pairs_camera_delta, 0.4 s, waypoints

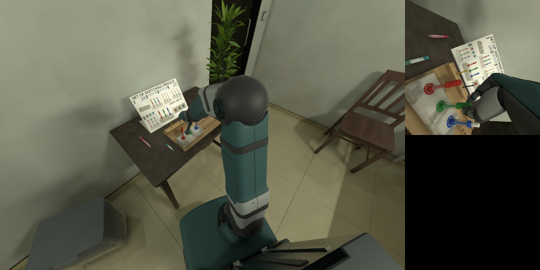R -82 -75 828, 23 32 92, -77 -52 37, 1, tips 17 35 124, 18 57 126, 7 45 62. Base. Camera 728, 0 -66 -75

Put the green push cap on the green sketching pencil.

position x=+0 y=+0 z=+0 grip=+5 thumb thumb_x=+0 thumb_y=-5 thumb_z=+0 index index_x=+0 index_y=+5 index_z=+0 middle middle_x=+0 middle_y=+0 middle_z=+0 | base forward=+0 left=+0 turn_left=+0.0
